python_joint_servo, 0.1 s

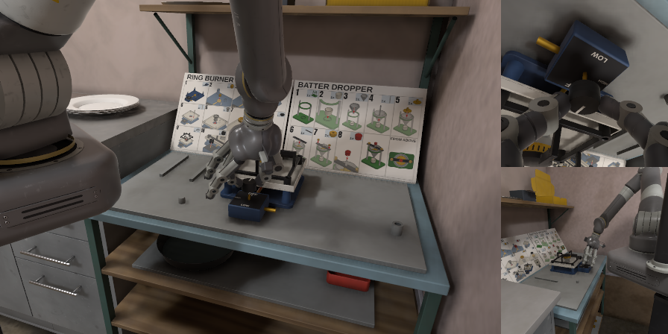R joints 66 41 57 133 -38 22 -144, 484 -8 884, 20 35 -92, -87 49 0, 27, tips 0 -27 175, 30 96 176, 0 24 178, -30 94 176. Torso joints 769. Base. Camera -9 -561 1231, 61 68 -39, 75 -66 2
arm.servo_j([1.158, 0.721, 0.987, 2.323, -0.669, 0.384, -2.521])
arm.gripper.move(0.027)
arm.move_thumb(0.000, -0.027, 0.175)
arm.move_index(0.030, 0.096, 0.176)
arm.move_middle(0.000, 0.024, 0.178)
arm.move_ring(-0.030, 0.094, 0.176)
torso.move(0.769)
base.move(0.000, 0.000, 0.000)

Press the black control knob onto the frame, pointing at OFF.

arm.servo_j([1.139, 0.725, 0.964, 2.323, -0.676, 0.364, -2.507])
arm.gripper.move(0.013)
arm.move_thumb(0.000, -0.004, 0.167)
arm.move_middle(0.000, -0.012, 0.161)
